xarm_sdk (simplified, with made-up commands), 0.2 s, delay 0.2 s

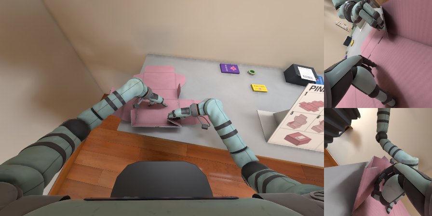R 390 -52 41, 6 47 -88, -1 88 47, 0, tips 14 33 90, 17 42 91, 5 37 57. L 494 21 10, 14 0 -99, 2 100 1, 61, tips 13 11 103, 13 -91 103, 5 -36 63. Base. Head 0 52. Camera 123 -1 583, 53 0 -85, -1 -100 0
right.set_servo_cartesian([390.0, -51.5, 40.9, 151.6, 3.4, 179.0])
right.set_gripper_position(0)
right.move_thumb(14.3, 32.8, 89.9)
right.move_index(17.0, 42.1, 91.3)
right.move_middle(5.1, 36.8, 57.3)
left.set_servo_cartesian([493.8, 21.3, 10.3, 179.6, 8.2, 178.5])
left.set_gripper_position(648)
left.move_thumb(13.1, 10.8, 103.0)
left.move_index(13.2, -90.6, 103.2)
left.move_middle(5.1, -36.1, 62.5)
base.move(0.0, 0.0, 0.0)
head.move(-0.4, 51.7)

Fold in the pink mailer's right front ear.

right.set_servo_cartesian([382.9, -44.8, 43.9, 152.4, 2.9, 178.9])
right.move_thumb(14.4, 34.1, 89.1)
right.move_index(16.9, 40.2, 89.8)
right.move_middle(5.0, 36.9, 58.2)
left.set_servo_cartesian([493.5, 22.5, -1.4, 180.8, 7.8, 178.8])
left.set_gripper_position(491)
left.move_thumb(19.1, -2.1, 106.0)
left.move_index(14.1, -92.2, 101.3)
left.move_middle(5.1, -36.0, 62.5)
